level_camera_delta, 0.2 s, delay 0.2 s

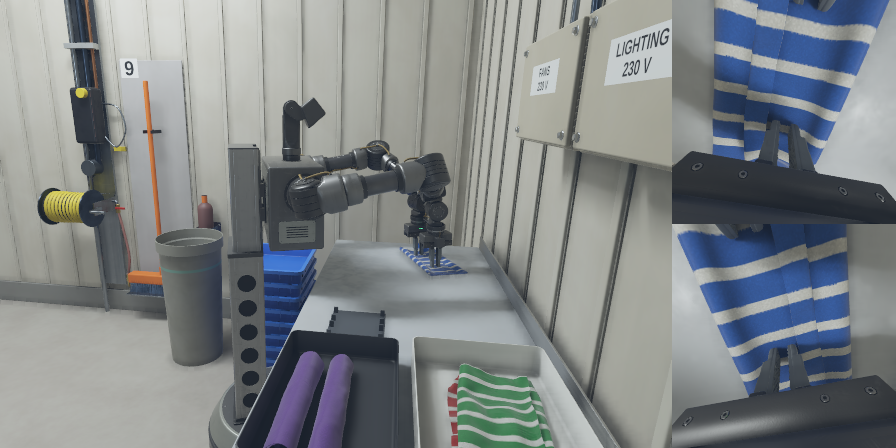R 379 542 1517, 5 100 2, 98 -6 21, 13. L 342 542 1653, 5 100 1, -97 5 -22, 13. Base. Camera 558, 0 25 97, 100 -1 0

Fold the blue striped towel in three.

R525498505500500498541 L524498506501500498545 B500500500
